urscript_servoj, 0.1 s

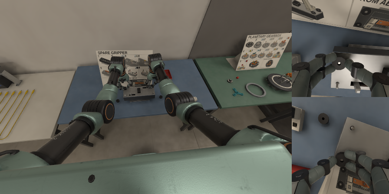R joints 48 -13 44 -8 -93 -102, 638 -109 894, 0 0 -100, -36 93 1, 14, tips 0 -15 144, 12 15 145, -12 16 145. L joints 48 -14 45 -9 -93 101, 636 101 893, 0 0 -100, 3 -100 0, 14, tips 0 16 144, 12 -15 146, -12 -16 145. Torso joints 781. Base. Camera 126 -7 1530, 54 -5 -84, -10 -100 0
servoj([0.8419, -0.2261, 0.7651, -0.1458, -1.6194, -1.7808]) # right
rq_move(228) # right
set_thumb([0.000, -0.015, 0.144]) # right
set_index([0.012, 0.015, 0.145]) # right
set_middle([-0.012, 0.016, 0.145]) # right
servoj([0.8314, -0.2420, 0.7775, -0.1619, -1.6150, 1.7694]) # left
rq_move(227) # left
set_thumb([0.000, 0.016, 0.144]) # left
set_index([0.012, -0.015, 0.146]) # left
set_middle([-0.012, -0.016, 0.145]) # left
set_torso([0.781])
set_base([0.000, 0.000, 0.0000])

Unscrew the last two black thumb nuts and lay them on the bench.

servoj([0.8400, -0.2289, 0.7697, -0.1503, -1.6168, -2.2943]) # right
rq_move(254) # right
set_thumb([0.000, 0.019, 0.122]) # right
set_index([0.012, -0.012, 0.131]) # right
set_middle([-0.012, -0.011, 0.131]) # right
servoj([0.8324, -0.2382, 0.7787, -0.1531, -1.6153, 2.2816]) # left
rq_move(255) # left
set_thumb([0.000, -0.019, 0.122]) # left
set_index([0.012, 0.014, 0.131]) # left
set_middle([-0.012, 0.013, 0.131]) # left
set_base([0.000, 0.000, 0.0001])
